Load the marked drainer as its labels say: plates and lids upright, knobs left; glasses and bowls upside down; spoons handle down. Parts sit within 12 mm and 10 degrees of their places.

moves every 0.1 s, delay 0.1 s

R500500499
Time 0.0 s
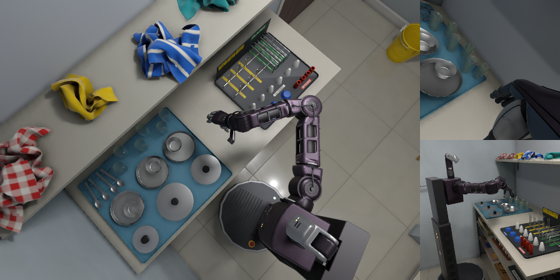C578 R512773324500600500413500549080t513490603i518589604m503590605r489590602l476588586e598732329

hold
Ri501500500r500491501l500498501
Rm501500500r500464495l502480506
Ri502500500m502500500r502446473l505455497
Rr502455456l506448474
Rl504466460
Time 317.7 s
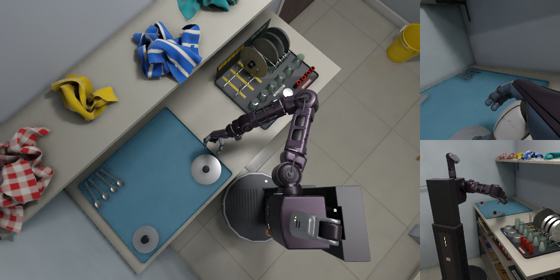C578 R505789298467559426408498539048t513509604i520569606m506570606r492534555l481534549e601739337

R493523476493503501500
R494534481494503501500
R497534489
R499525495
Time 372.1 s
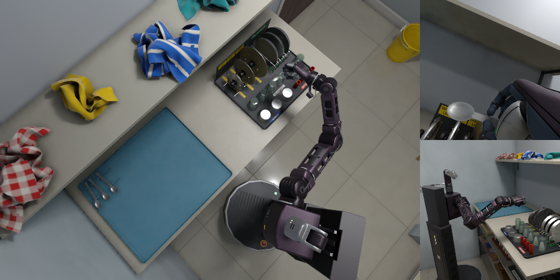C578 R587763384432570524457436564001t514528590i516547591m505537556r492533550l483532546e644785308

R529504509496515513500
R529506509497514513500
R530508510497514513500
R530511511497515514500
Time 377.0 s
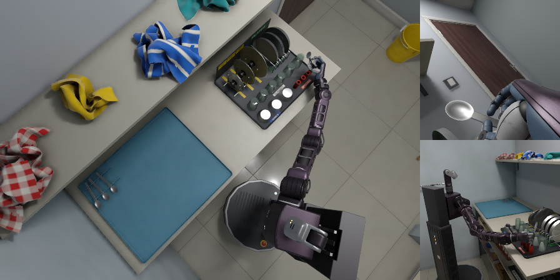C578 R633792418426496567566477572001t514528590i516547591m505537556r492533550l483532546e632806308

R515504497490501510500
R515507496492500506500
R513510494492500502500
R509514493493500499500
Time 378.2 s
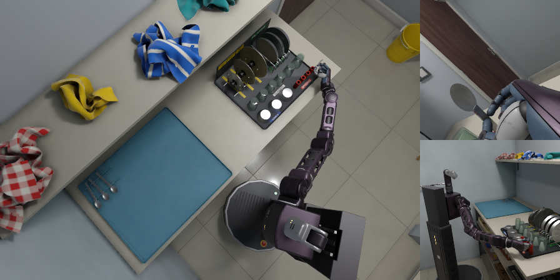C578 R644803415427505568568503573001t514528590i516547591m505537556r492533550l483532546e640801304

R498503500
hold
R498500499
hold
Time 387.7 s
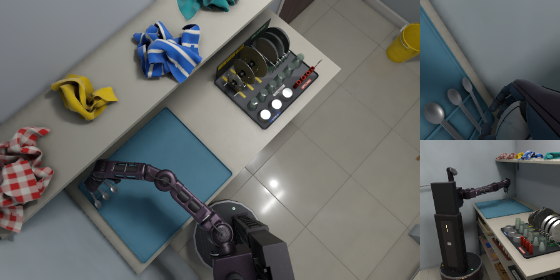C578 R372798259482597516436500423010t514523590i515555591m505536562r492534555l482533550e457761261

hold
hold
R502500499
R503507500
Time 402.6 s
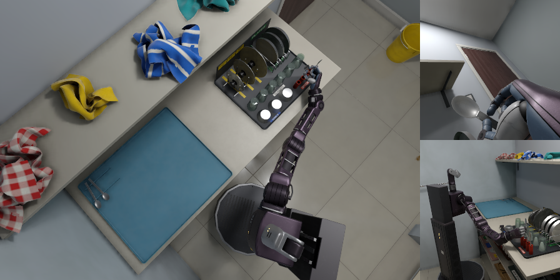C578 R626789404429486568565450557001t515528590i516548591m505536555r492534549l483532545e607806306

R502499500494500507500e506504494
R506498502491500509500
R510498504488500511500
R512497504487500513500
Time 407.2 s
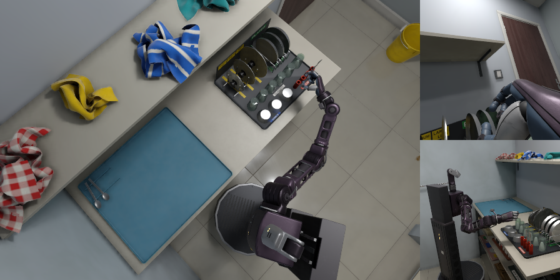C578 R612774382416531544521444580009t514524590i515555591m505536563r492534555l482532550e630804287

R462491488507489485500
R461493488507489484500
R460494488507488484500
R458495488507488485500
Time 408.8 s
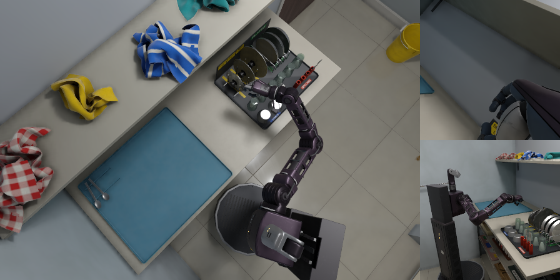C578 R543775364445582517426443535009t514524590i515555591m505536563r492534555l482532550e621785306

R444511491507487486500
R443512491506486487500
R443513491506486487500
R442514491506486487500
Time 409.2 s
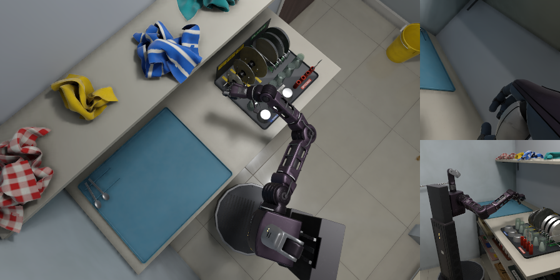C578 R522779361458589516411456515009t514524590i515555591m505536563r492534555l482532550e609776315

R442515491507486487500
R442516491506486488500
R443517491506486488500
R444517491506486488500e439481506
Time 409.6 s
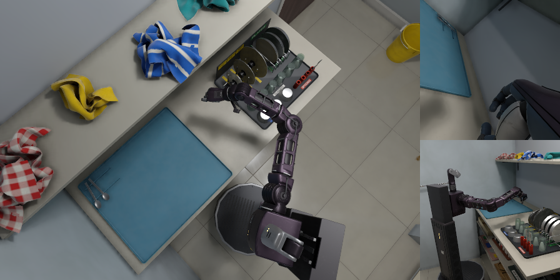C578 R502785358470594517405471496009t514524590i515555591m505536563r492534555l482532550e589767323

R443517491506486488500e433482501
R446516491505487489500e433486495
R450516492504488490500e432492489
R459513493504489492500
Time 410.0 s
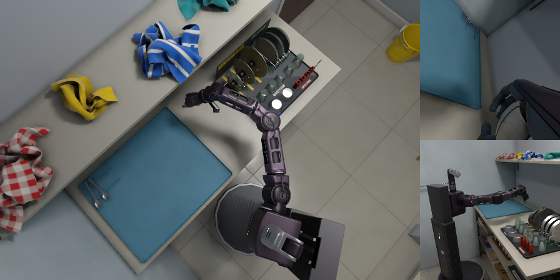C578 R477793355484597519404490473009t514524590i515555591m505536563r492534555l482532550e563761323

R470509494503492494500
R482505496502495497500
R493502498
hold
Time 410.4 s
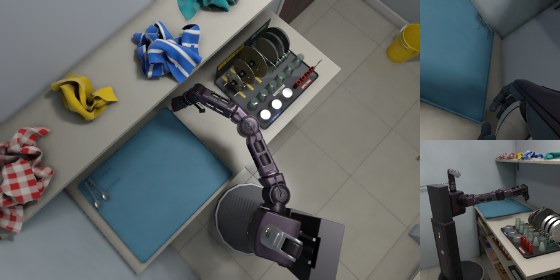C578 R464797353491597521408499462009t514524590i515555591m505536563r492534555l482532550e543760318

hold
hold
hold
hold
hold
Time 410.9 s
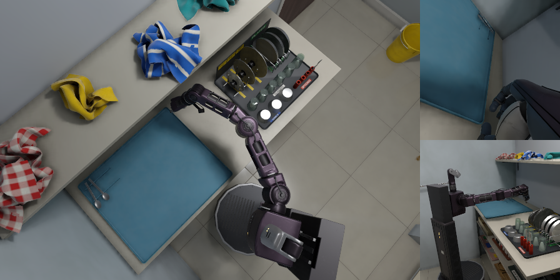C578 R464798353491597522408500461009t514524590i515555591m505536563r492534555l482532550e542760317

R503498498
hold
hold
hold
hold
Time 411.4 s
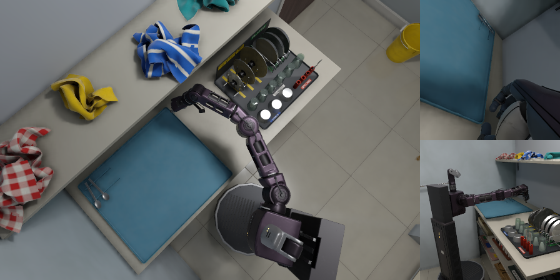C578 R464798353490597522408500461009t514524590i515555591m505536563r492534555l482532550e543760318

B503503504
B510510513
B519520525
B527529535
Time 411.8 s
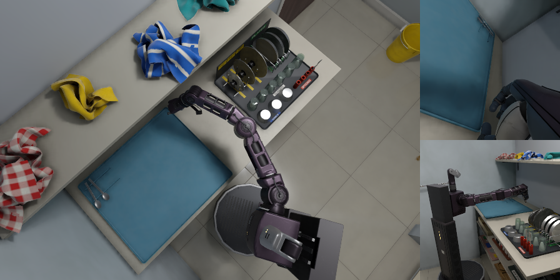C578 R461797350490597521409499460009t514524590i515555591m505536563r492534555l482532550e539760316

B533536544
B537542551
B541546556
B542548558
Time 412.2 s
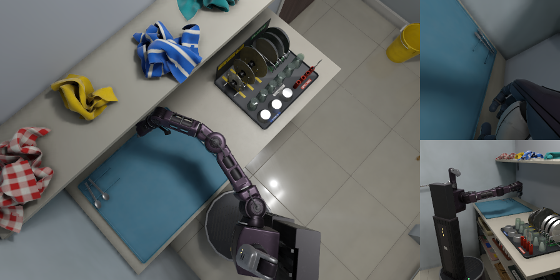C578 R425798323487597520415500448009t514524590i515555591m505536563r492534555l482532550e508760300

B541546556
B538543553
B534538547
B529532539
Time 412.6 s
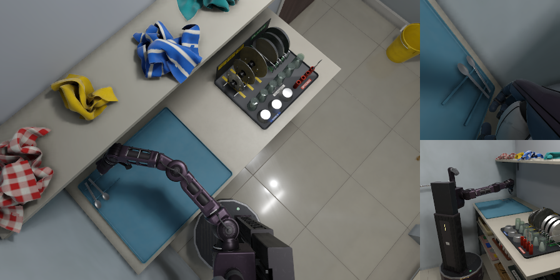C578 R383798279485597518425500434009t514524590i515555591m505536563r492534555l482532550e470760271

B522524530
B515516520
hold
hold
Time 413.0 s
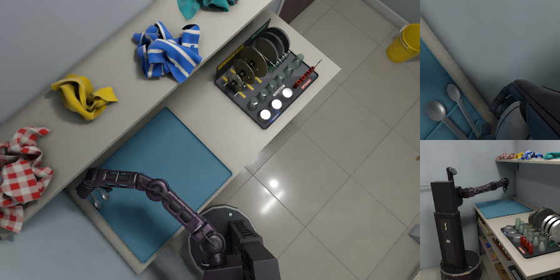C578 R363798251483597516432500427009t514524590i515555591m505536563r492534555l482532550e451760253

hold
hold
hold
hold
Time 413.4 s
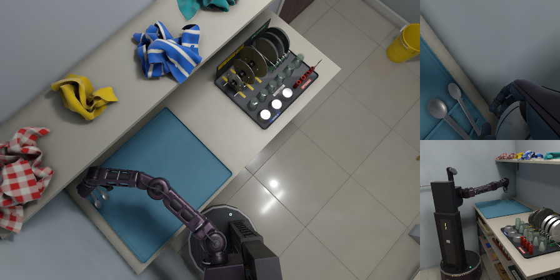C578 R364798253483597516431500427009t514524590i515555591m505536563r492534555l482532550e451760253

hold
hold
hold
hold
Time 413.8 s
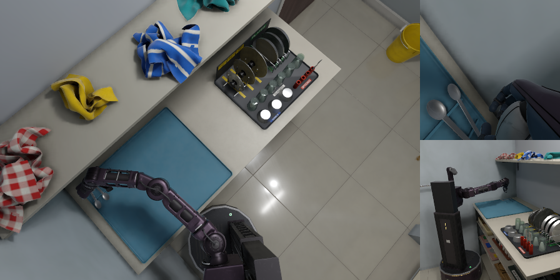C578 R364798252483597516431500427009t514524590i515555591m505536563r492534555l482532550e450760252

R501507497
R502515496
R502523495500499500500
R503525495
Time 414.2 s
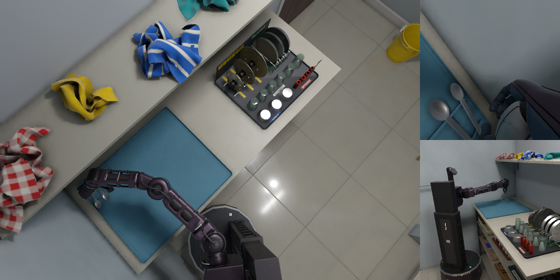C578 R364801252483597516431500427009t514524590i515555591m505536563r492534555l482532550e451761253

R502522495
R502516497
R502508497
hold
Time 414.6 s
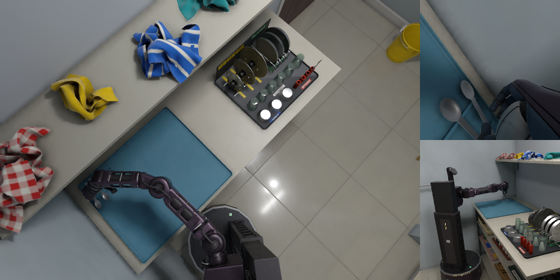C578 R364810250483597516432500427009t514524590i515555591m505536563r492534555l482532550e452765254

R501500499
hold
R501499499
R501503499501499501500
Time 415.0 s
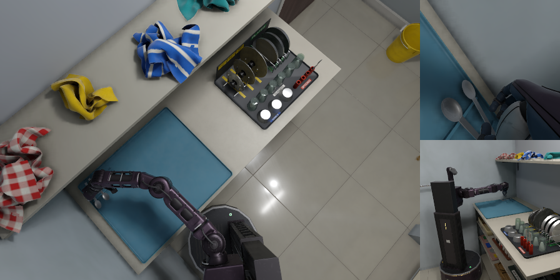C578 R364811250483597516432500427009t514524590i515555591m505536563r492534555l482532550e452766254

R501512499
R501522499
R501527500
R501525500
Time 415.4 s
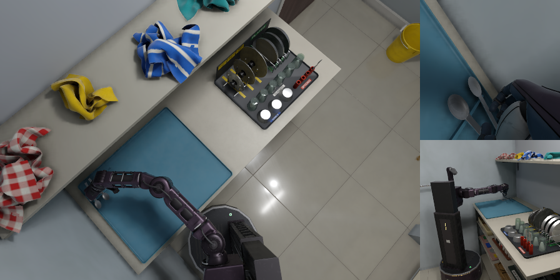C578 R364817250482597517433500426009t514524590i515555591m505536563r492534555l482532550e452768254

R501520499
R501512499
R501505499
hold
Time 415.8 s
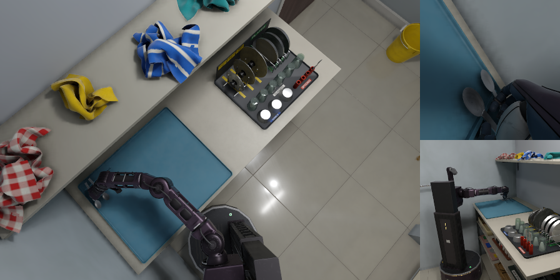C578 R364824250482597517433500426009t514524590i515555591m505536563r492534555l482532550e451772254

hold
Rt500505500i500496501
hold
Ri500495500
R502500499i501495500
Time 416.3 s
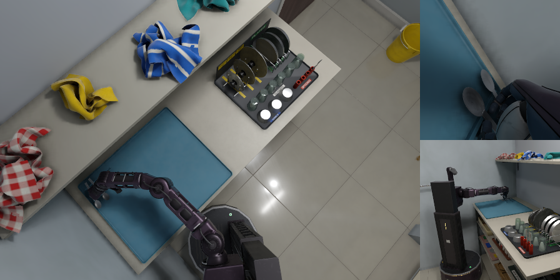C578 R364824250482597516433500426004t514527590i515552592m505536563r492534555l482532550e451772254

Ri501495500
Rt500496500i500495500
Ri500494500
Rt500501499i500498499
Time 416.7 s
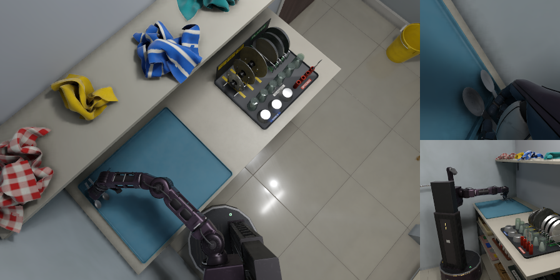C578 R364824250481597516433500426002t514528591i515549592m505536563r492534555l482532550e451772254

Rt501506498i501497497m500500498r500500498l500501499
Rm500500497l501500498
Ri501497498r500500497
Rm500500497l501500498
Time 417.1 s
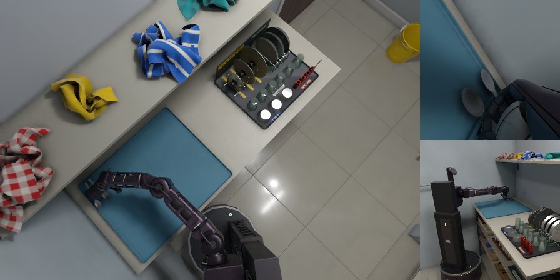C578 R364824250482597516433500426002t514528590i516547591m505536561r492534554l482533549e451772254

Rm500500497r500500498l500500498
Rr500500498
Rm500500497r500500498l500500498
Ri500496499r500500498l501499499
Ri500497499
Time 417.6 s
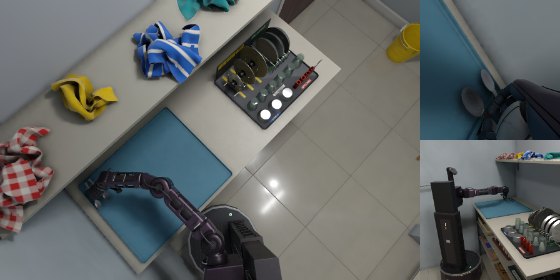C578 R364824250482597516433500426001t515528590i516548591m505536556r492534551l482533546e451772254

hold
hold
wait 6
R501490499e500492501
R502478499i500498499
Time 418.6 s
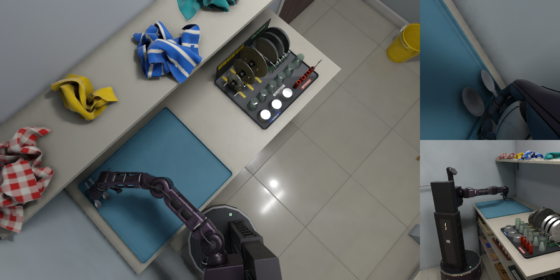C578 R365824250482597516433500426001t515528590i515547591m506536555r492533550l483532545e452772254

R507464501498502502500
R514458504496505503500t500503499
R524459509493509505500
R533463512490511507500
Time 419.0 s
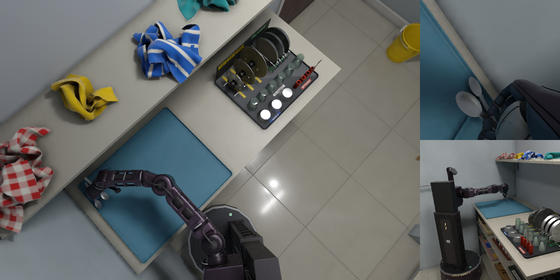C578 R367812251480597515431497428001t515528590i515548592m506536555r492533550l483532545e456767258

R537468514488512509500
R538470515488512509500
R537472515488512508500
R536473515488512508500
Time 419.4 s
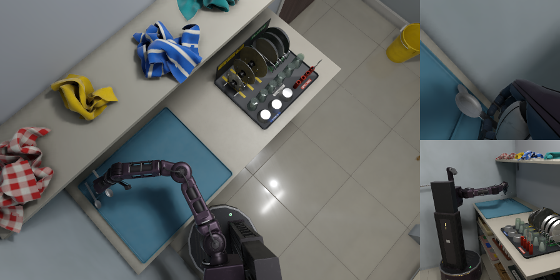C578 R380799257471596504421479442001t515528590i515548592m506536555r492533550l483532545e476766270

R536474517487512509500
R535475518487512509500
R535477519488512508500
R534479519488512508500e541515502
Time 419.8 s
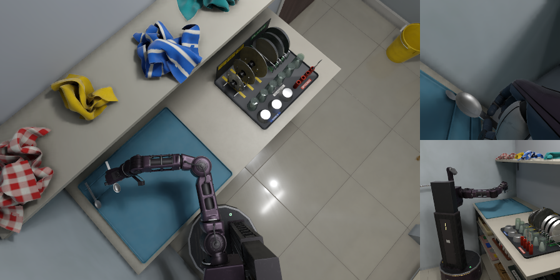C578 R394788263459591494417460461001t515528590i515548592m506536555r492533550l483532545e495769276

R533481520488512509500e538517500
R533482521488512509500e539519497
R532484522488512509500e537516495
R531485522488511509500
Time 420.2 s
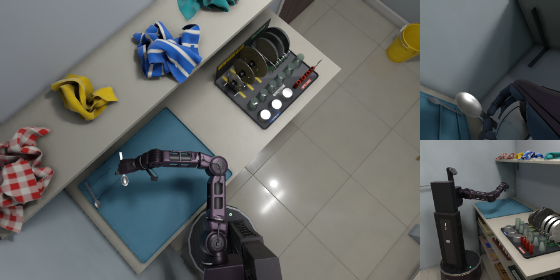C578 R407780272447584487418446483001t515528590i515548592m506536555r492533550l483532545e512776276

R528488521489510508500
R525490519491509507500
R519493515493508506500
R513494510495505504500
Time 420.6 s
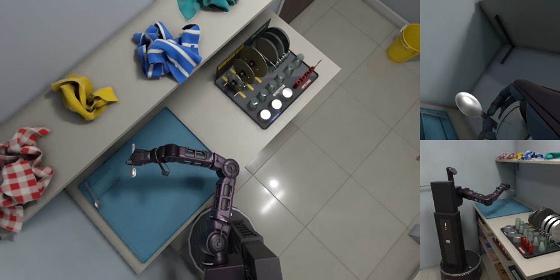C578 R418775281436575484424436504001t515528590i515548592m506536555r492533550l483532545e524781274

R506497504497503502500
hold
hold
hold
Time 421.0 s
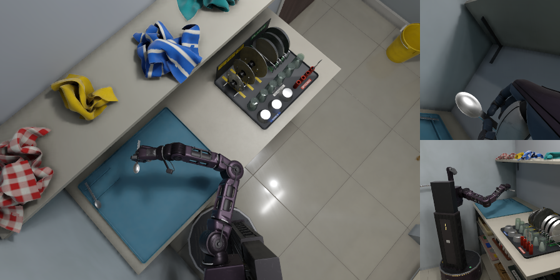C578 R422774284432571483427433512001t515528590i515548592m506536555r492533550l483532545e528783272

R499499499
B499499499
B495495492
B486487480
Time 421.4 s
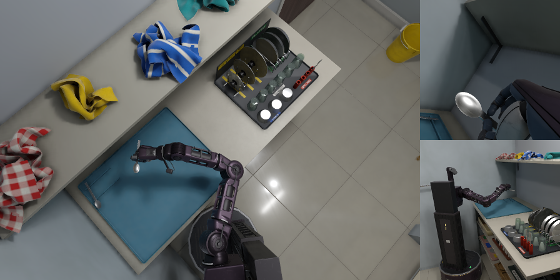C578 R422774284432572484427433512001t515528590i515548592m506536555r492533550l483532545e528782272

B476478466
B467470453
B460465443
B455462437
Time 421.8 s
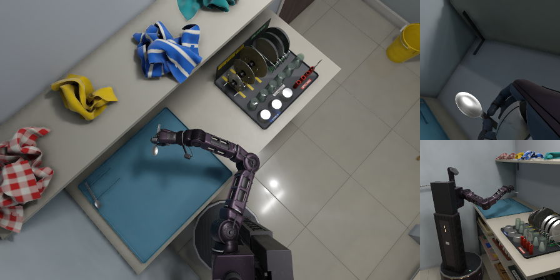C578 R447774308431572492428433520001t515528590i515548592m506536555r492533550l483532545e547783282

B453460434
B453460433
B457463438
B462467446
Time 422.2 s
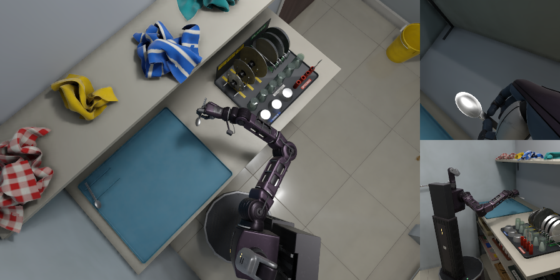C578 R497774340430572505434433534001t515528590i515548592m506536555r492533550l483532545e589782294

B470473457
B479481469
B489490483
hold
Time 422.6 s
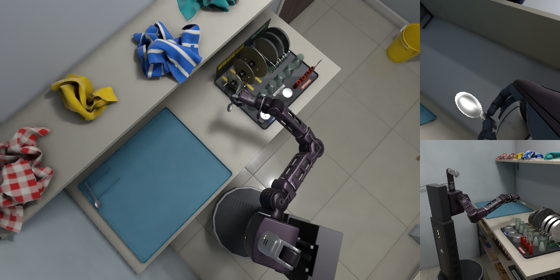C578 R529773353431571513438433541001t514528590i515548592m506536555r492533550l483532545e619782298

hold
hold
hold
hold
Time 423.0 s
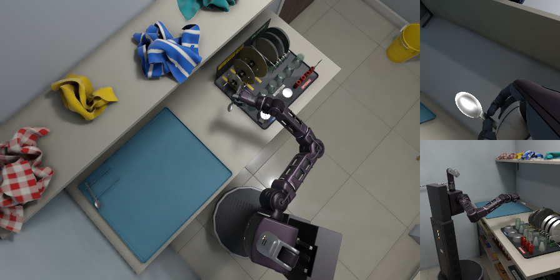C578 R529773353432572514438433542001t515528590i515548592m506536555r492533550l483532545e621782298

hold
hold
hold
R506498501499502502500
R515497504498505505500
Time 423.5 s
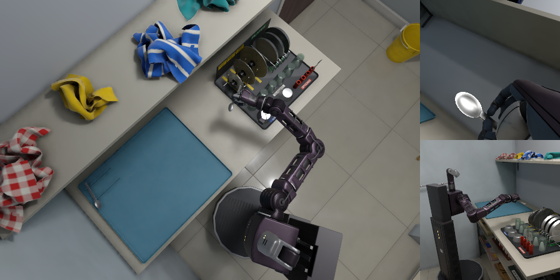C578 R530773354432572514439433542001t515528590i515548592m506536555r492533550l483532545e621782298

R525495507496508509500
R531494510495510511500
R536495512495511513500
R538497513495512514500
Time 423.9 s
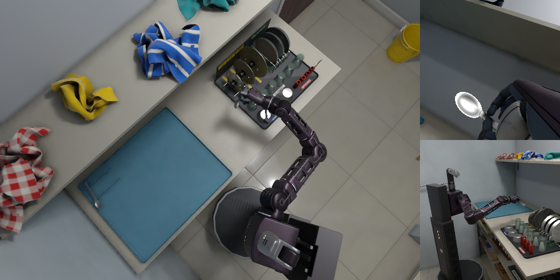C578 R539772357426565517450429550001t514528590i515548592m506536555r492533550l483532545e625786293

R539499515495512514500
R539500516496512514500
R540501516496512514500
R540503517496512515500
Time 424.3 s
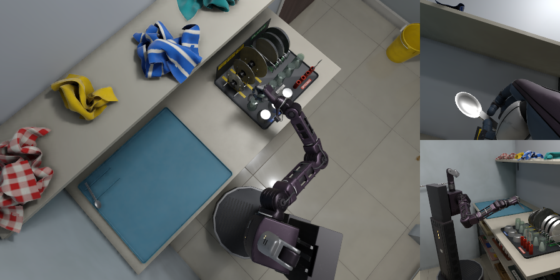C578 R554770363418551526474426562001t514528590i515548592m506536555r492533550l483532545e628793286

R541504518497512515500
R541505519497512515500
R541506519498511515500
R542508520498512515500
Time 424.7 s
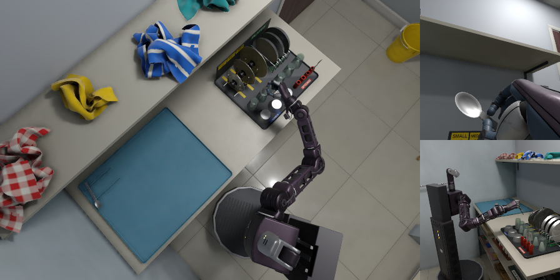C578 R571772371414535538500426568001t514528590i515548592m506536555r492533550l483532545e628801282

R542509520498512515500
R542510521498511515500
R543511522499511516500
R543512523499511516500
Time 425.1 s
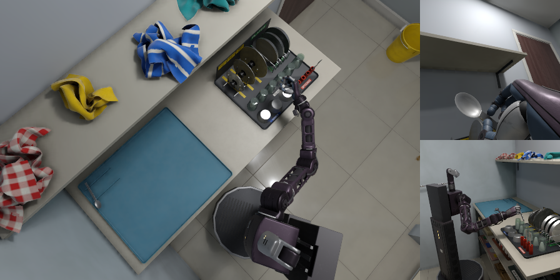C578 R589775380416518550526431568001t514528590i515548592m506536555r492533550l483532545e622809282

R543513523499511516500
R542513522500511516500
R539511521500510515500
R534510519500508513500
